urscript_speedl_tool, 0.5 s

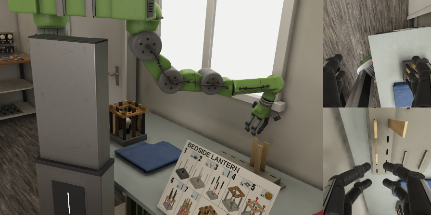R 460 599 1376, -17 97 20, -76 0 -64, 22, tips 18 -19 146, 18 19 146, -18 19 146, -18 -19 147. L -535 484 1742, 0 100 0, 85 0 52, 126, tips 18 74 147, 18 -74 147, -18 -74 147, -18 74 147. Base. Camera 826, 1 34 94, 100 -4 0

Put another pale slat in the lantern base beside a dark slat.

speedl(in_tool([0.012, 0.002, 0.046, 0.02, 0.00, 0.01]), a=5) # right
rq_move(210) # right
set_thumb([0.000, 0.000, 0.000]) # right
set_index([0.000, 0.000, 0.000]) # right
set_middle([0.000, 0.000, 0.000]) # right
set_ring([0.000, 0.000, 0.000]) # right
speedl(in_tool([0.000, 0.000, 0.000, 0.00, 0.00, 0.00]), a=5) # left
rq_move(0) # left
set_thumb([0.000, 0.000, 0.000]) # left
set_index([0.000, 0.000, 0.000]) # left
set_middle([0.000, 0.000, 0.000]) # left
set_ring([0.000, 0.000, 0.000]) # left
set_base([0.000, 0.000, 0.000])
